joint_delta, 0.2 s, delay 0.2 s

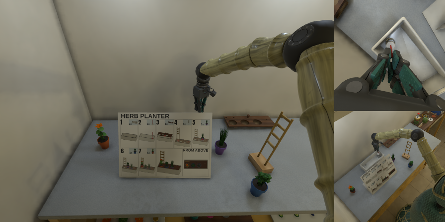R joints 120 16 28 69 -37 -61 -9, 934 -206 151, 0 0 -100, -51 86 0, 6. Torso joints 673. Base. Head -1 34. Camera 139 -2 679, 83 -1 -56, -2 -100 0

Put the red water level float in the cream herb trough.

R496503501501502506498501 B500500500
